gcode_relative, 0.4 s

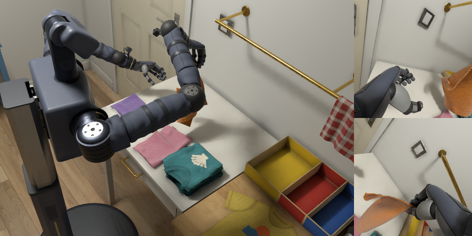R 575 86 1190, 14 -28 -95, 93 38 2, 0, tips 15 40 125, 20 53 126, 4 51 126, -13 47 122, -27 49 109. L 519 317 964, 26 -85 -45, -96 -28 -2, 57, tips 15 -11 125, 21 -83 125, 4 -83 126, -13 -84 122, -28 -85 110. Base. Camera -91 -1002 2095, 35 63 -69, 90 -44 6

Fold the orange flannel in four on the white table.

T2 G91 G1 X0.0 Y0.0 Z0.0 A0.0 B0.0 C0.0 S57.3
